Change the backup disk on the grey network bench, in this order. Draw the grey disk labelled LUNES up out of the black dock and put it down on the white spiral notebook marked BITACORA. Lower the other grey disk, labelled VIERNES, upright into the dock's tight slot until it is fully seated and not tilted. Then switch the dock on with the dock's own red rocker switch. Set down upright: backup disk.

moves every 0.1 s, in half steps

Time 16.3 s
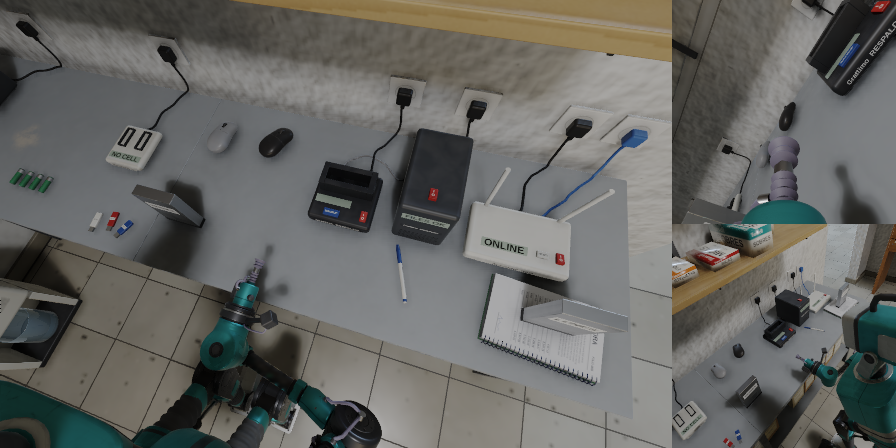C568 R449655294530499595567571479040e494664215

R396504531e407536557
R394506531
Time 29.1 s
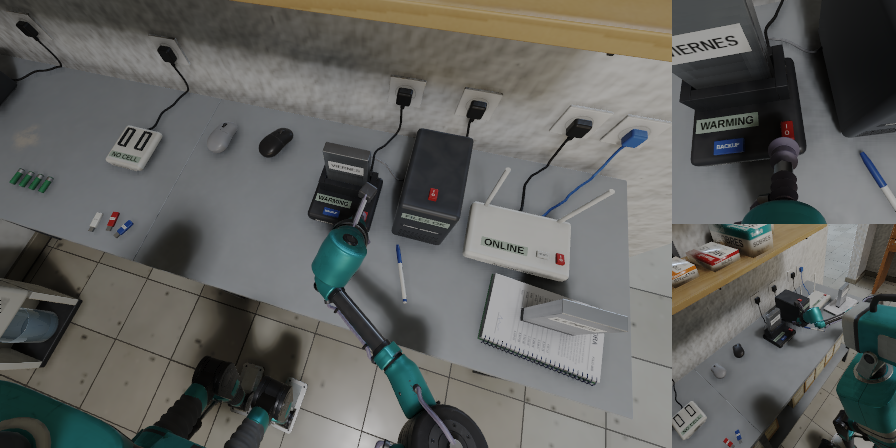C568 R505653317520571568597495477040e527617219

R492472469
R496486487
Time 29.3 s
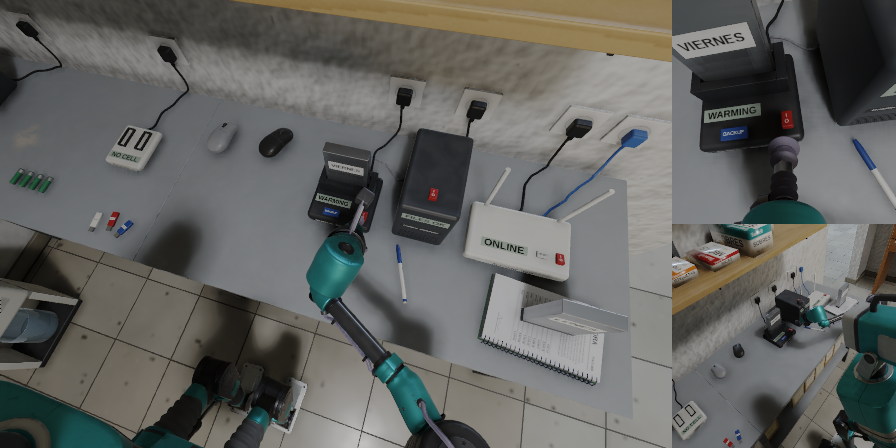C568 R504649312520571568597495477040e528615217

hold
R500500500
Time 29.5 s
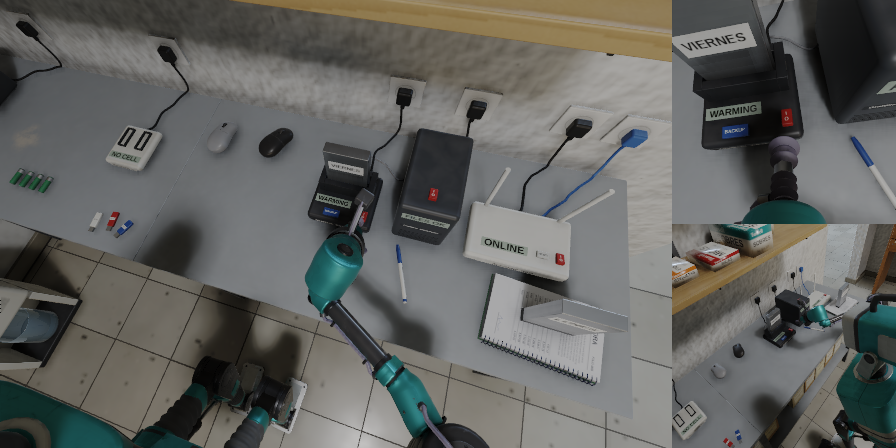C568 R503648311520571568597495477040e528615216

hold
hold
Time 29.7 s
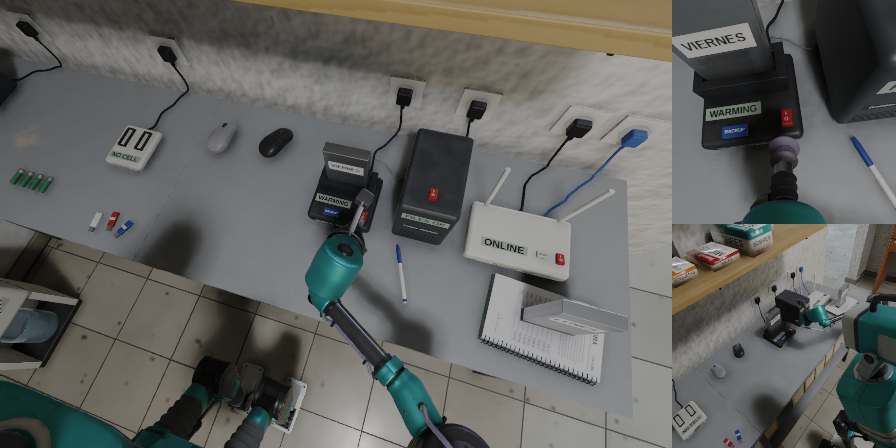C568 R503648311520571568597495477040e528615216

hold
hold
